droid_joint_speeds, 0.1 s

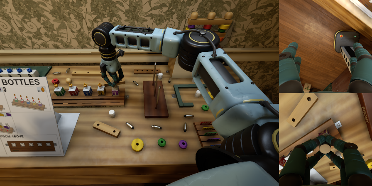R joints 97 29 -97 72 97 -88 -167, 567 -161 108, 0 0 -100, -88 -48 0, 0, tips 19 -7 131, 19 7 132, -19 6 131, -19 -9 131. L joints 31 116 -14 119 -61 96 -69, 329 404 242, 0 0 -100, 0 -100 0, 112, tips 19 66 131, 19 -66 131, -19 -66 131, -19 66 131. Torso joints 680. Base. Head -30 48. Camera 121 -39 519, 58 -34 -74, -51 -86 0

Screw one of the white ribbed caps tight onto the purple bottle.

[0.00, 0.00, 0.00, 0.00, 0.00, 0.00, 0.00, 1.00, 0.000, 0.065, -0.028, 0.000, -0.092, -0.047, 0.000, -0.093, -0.048, 0.000, 0.094, -0.047, 0.00, 0.00, 0.00, 0.00, 0.00, 0.00, 0.00, 0.00, 0.000, 0.000, 0.000, 0.000, 0.000, 0.000, 0.000, 0.000, 0.000, 0.000, 0.000, 0.000, 0.000, 0.000, 0.000, 0.00, 0.00, 0.00]
